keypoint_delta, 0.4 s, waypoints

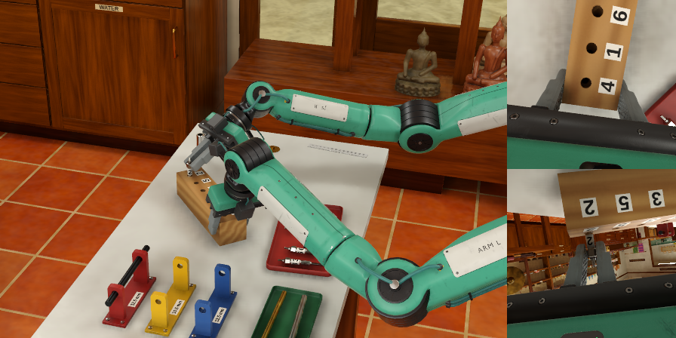R -118 878 1620, -68 49 -54, 62 -1 -78, 12. L -37 927 1453, -19 91 38, 89 0 45, 60. Camera 1761, 1 48 88, 100 -2 0

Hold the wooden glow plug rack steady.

R500501500488500517514499484 L500500500490500496508500505
